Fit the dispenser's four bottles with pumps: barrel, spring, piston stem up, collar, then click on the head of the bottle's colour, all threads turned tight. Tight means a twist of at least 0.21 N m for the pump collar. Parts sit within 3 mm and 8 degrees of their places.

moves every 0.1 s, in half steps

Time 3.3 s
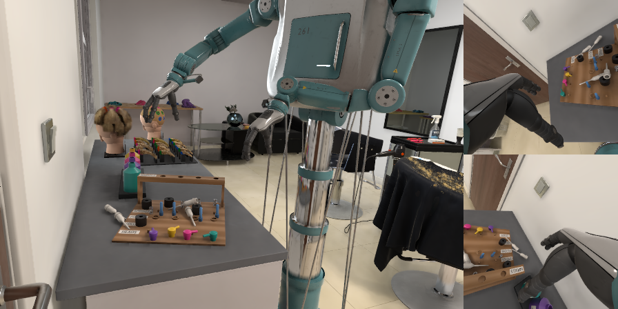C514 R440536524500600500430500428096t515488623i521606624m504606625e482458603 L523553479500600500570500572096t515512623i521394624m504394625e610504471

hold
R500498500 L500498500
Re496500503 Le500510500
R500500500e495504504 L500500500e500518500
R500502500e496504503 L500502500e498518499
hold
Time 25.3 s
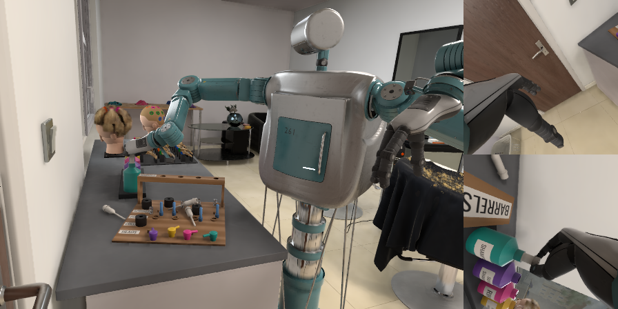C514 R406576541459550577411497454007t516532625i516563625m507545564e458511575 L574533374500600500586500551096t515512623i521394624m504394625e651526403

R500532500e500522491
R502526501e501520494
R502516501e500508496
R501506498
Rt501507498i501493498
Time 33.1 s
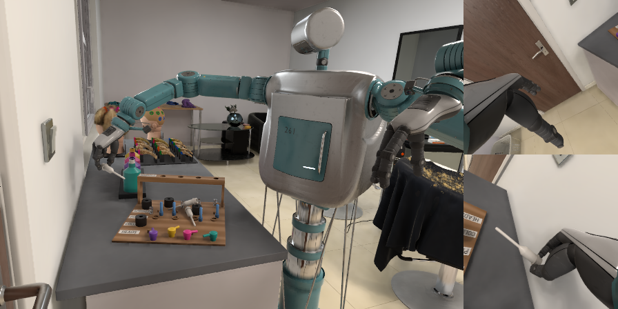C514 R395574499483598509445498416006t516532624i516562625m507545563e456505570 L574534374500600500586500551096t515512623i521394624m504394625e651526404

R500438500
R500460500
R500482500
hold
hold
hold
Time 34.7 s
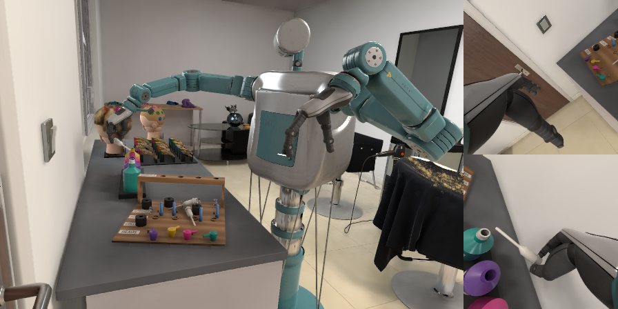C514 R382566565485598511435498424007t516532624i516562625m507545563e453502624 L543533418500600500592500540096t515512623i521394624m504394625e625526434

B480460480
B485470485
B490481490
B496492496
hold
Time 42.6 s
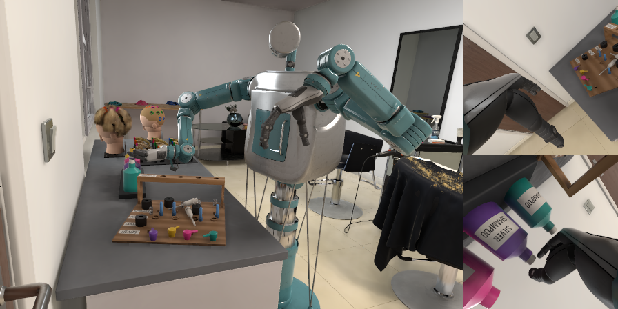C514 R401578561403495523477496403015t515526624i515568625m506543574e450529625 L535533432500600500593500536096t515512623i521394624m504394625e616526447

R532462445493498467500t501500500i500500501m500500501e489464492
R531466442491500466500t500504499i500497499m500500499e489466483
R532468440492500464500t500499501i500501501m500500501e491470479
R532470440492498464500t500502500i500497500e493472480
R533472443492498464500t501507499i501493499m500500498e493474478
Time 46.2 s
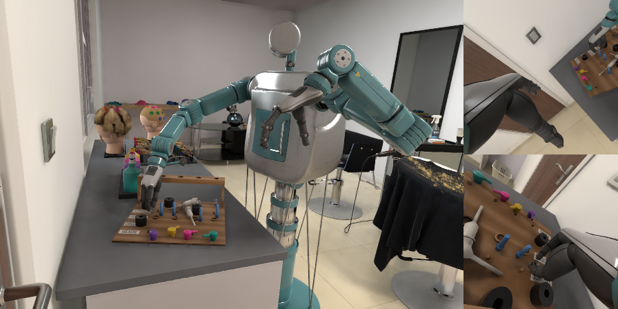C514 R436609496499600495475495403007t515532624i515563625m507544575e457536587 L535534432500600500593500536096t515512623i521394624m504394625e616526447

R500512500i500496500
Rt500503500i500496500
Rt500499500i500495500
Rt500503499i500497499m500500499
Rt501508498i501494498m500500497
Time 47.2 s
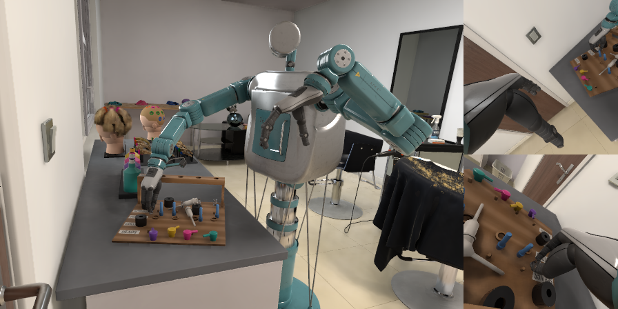C514 R436610496498600495475495403000t515537624i516559625m507544569e458537587 L535534432500600500593500536096t515512623i521394624m504394625e616526447

R500496500
R500484500t502510497m500500497
R497468501
R494444508502498496500i502490497m500500497
R489424517505498496500
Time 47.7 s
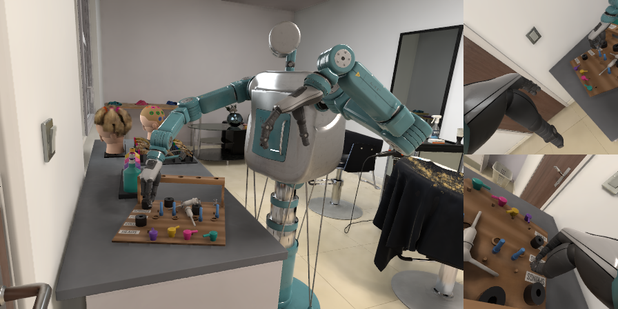C514 R435601497500600496476496403000t515537624i516559625m507544565e455533589 L535534432500600500593500536096t515512623i521394624m504394625e616526447

R475416534506500494500m500500497
R463416548506500492500e471448546
R458418557508500493500
R457420559508500493500
R456424560508500493500
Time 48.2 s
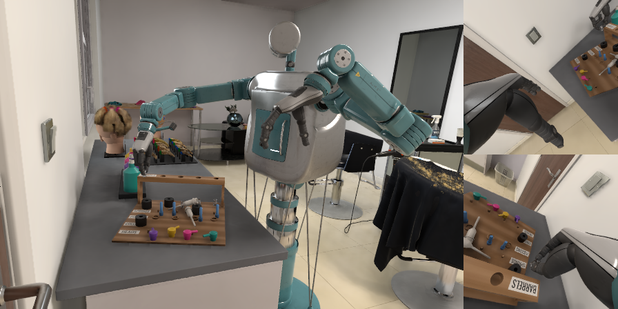C514 R425579511505600502476503403000t515537624i516559625m507544563e449521601 L535534432500600500593500536096t515512623i521394624m504394625e616526447

R454428564506500492500
R449438570506500492500
R443452576508500493500
R440468582508500493500e495478534
R440480582508500493500
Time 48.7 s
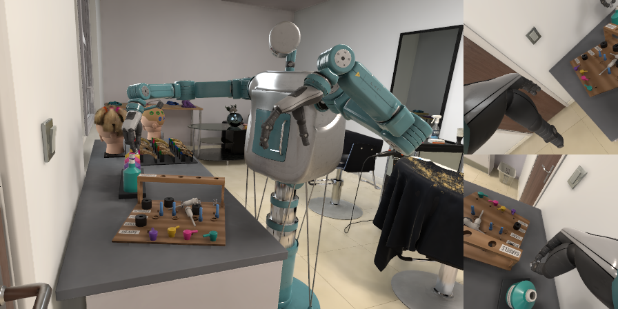C514 R412566532512599508476511403000t515537624i516559625m507544563e446514612 L535534432500600500593500536096t515512623i521394624m504394625e616526447

R448500572508500493500
R459520555507500495500
R477532531
R493532510503500499500
R499520502
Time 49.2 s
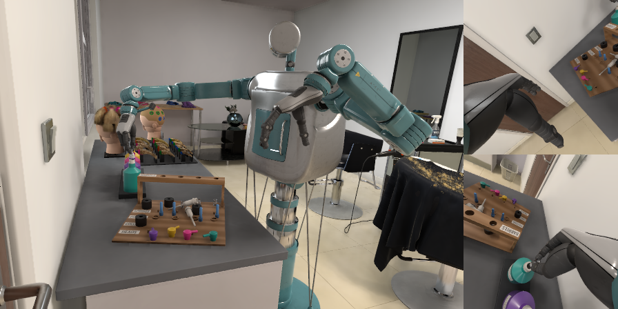C514 R405571542515598512477516404000t515537624i516559625m507544563e447515614 L535534432500600500593500536096t515512623i521394624m504394625e616526447

Rt503510497i501490497m500501500
R500500500
hold
hold
hold
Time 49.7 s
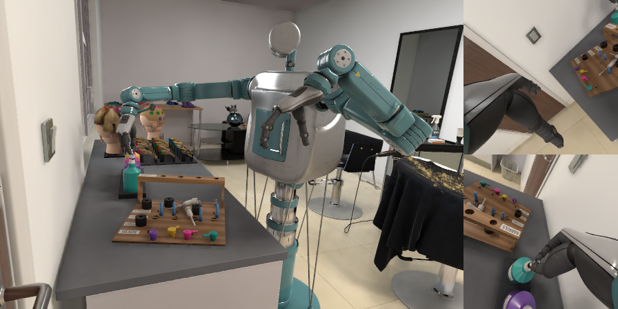C514 R405571542515598512477516404000t516537624i516559625m507545563e447516614 L535534432500600500593500536096t515512623i521394624m504394625e616526447

R501508498501502498500
R501514498
R499516497499500497500
R498514499
R500512500
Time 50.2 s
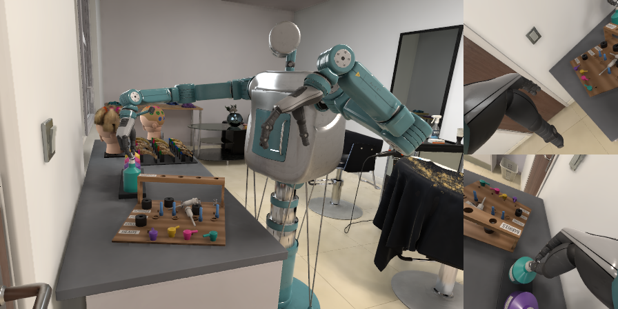C514 R405575542517598512476516404000t516537624i516559625m507545563e447517612 L535534432500600500593500536096t515512623i521394624m504394625e616526447

R500508500
R499506497
R497504496
R497502496
R496502498499500502500
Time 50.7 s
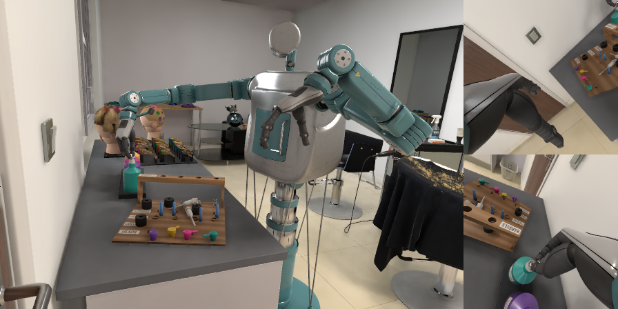C514 R404576541517598512476516404000t516537624i516559625m507545563e447518611 L535534432500600500593500536096t515512623i521394624m504394625e616526447

R502504501492500511500
R507504508482500520500
R510504512476500523500e506504582
R510504510476500523500
R509502505485500515500
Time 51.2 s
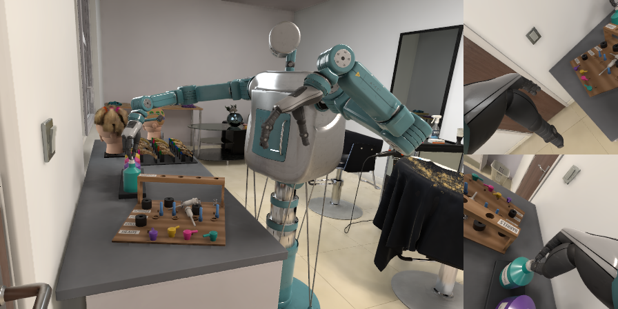C514 R405577542498600496475496403000t516537624i516559625m507545563e448519626 L535533432500600500593500536096t515512623i521394624m504394625e616526447

hold
hold
hold
hold
hold
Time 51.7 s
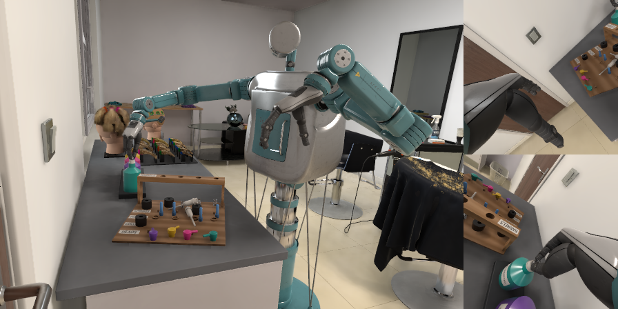C514 R406577542498600495475495403000t516537624i516559625m507545563e448520628 L535534432500600500593500536096t515512623i521394624m504394625e616526447

R500504500
R500508500t500510497
hold
R500502500
hold
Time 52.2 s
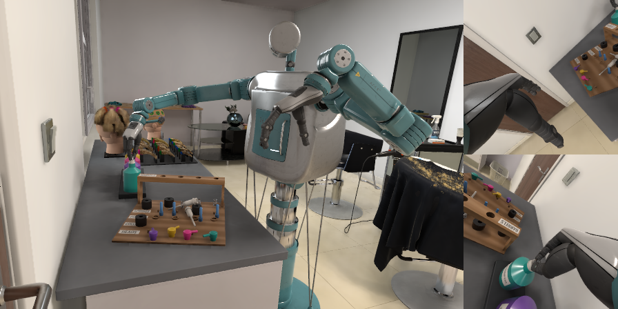C514 R406578542498600495475495403000t515537624i516559625m507545563e448520628 L535534432500600500593500536096t515512623i521394624m504394625e616526447

hold
hold
Rt501505499i501495499
Rt501500500i500499500
Rt500499500i500501500
Rt500498500i500501500
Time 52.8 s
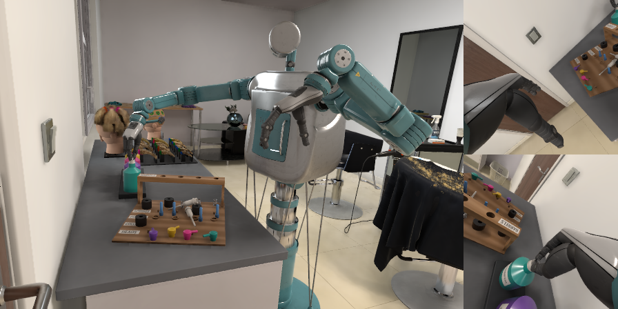C514 R406578542498600495475495403002t515535625i516560626m507545563e448520628 L535534432500600500593500536096t515512623i521394624m504394625e616526447

Rt500498500i500502500
Rt500497500i500503500
Rt500493500i499505500m500498503
Rt500492500i499503500m500498505
Rt500495500m499499507
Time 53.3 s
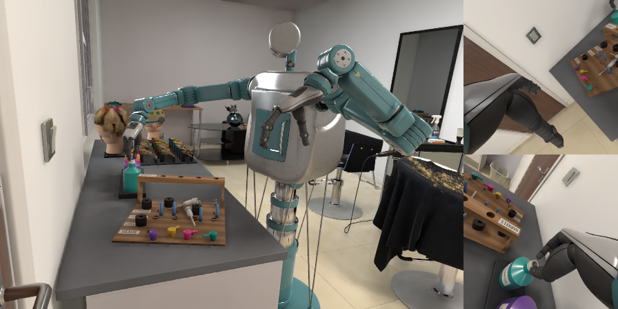C514 R406578542498600495475495403012t515528625i515565626m507543567e448520628 L535534432500600500593500536096t515512623i521394624m504394625e616526447

Rt500499500m499500504
Rm500500502
Rm500500502
hold
Rm500500502
Rm500500502
Rm500500502
Rm500500502
R501492498m500501502
R505478496
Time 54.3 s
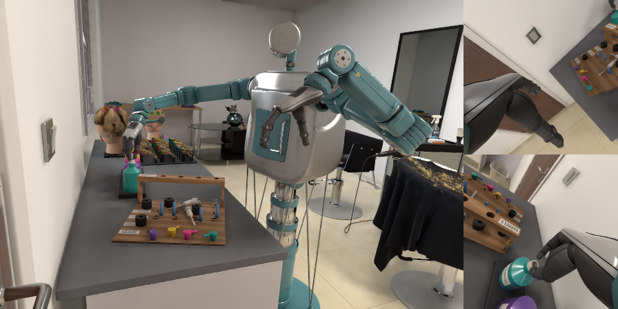C514 R406577542498600495475495403011t515528625i515565626m506543573e448520628 L535534432500600500593500536096t515512623i521394624m504394625e616526447

R518474480t500502500i500498500
R539486453
R560500430
R569506419
R570512415e497500446
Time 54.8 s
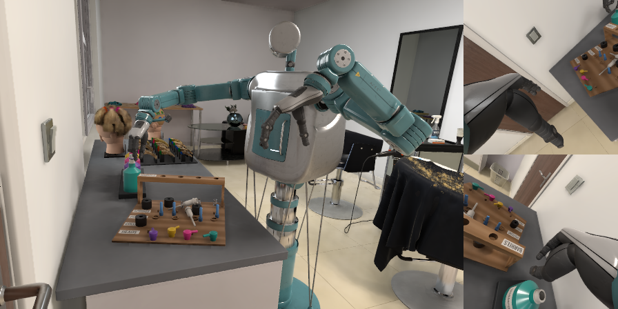C514 R417575528498600495475495403009t515530624i515564626m506543574e447519621 L535534432500600500593500536096t515512623i521394624m504394625e616526447

R569520417498500499500e499504438
R569528419e503512436
R569536421
R567542422
R566544424
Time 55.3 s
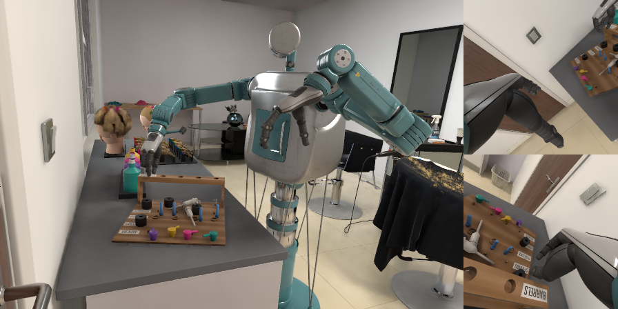C514 R435583506498600495475495403009t515530624i515563626m506544574e449523603 L535534432500600500593500536096t515512623i521394624m504394625e616526447

R560550430
R548558444
R531556464
R513546484
R502530496
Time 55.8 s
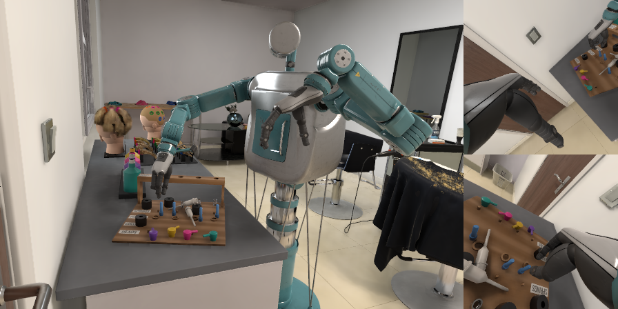C514 R446596494498600495475495403009t515530624i515563626m506544574e454532590 L535534431500600500593500536096t515512623i521394624m504394625e616526447

hold
hold
hold
hold
hold
R500510500e501498498
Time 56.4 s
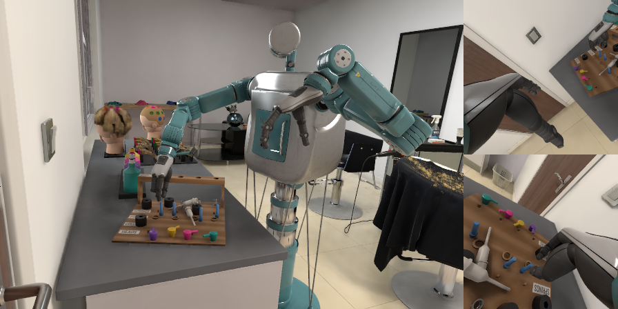C514 R445598494498600495475494403009t515530624i515563626m506544574e455533590 L535534432500600500593500536096t515512623i521394624m504394625e616526447

R500520500
R500524500498498499500
R500526500t500503500i500495500
R500524500t500505500i501493500
R500520500t500505500i501493500
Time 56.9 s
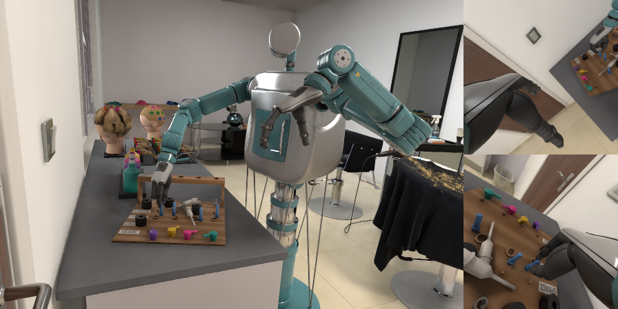C514 R445605494499600494476494403003t515533625i516558626m506544574e456535589 L535534432500600500593500536096t515512623i521394624m504394625e616526447

Rt500505500i501493500
Rt500505500i501493499
Rt500502499i500495498
Rt501507498i501492497m500500498
Rt501512496i502489496m500500497
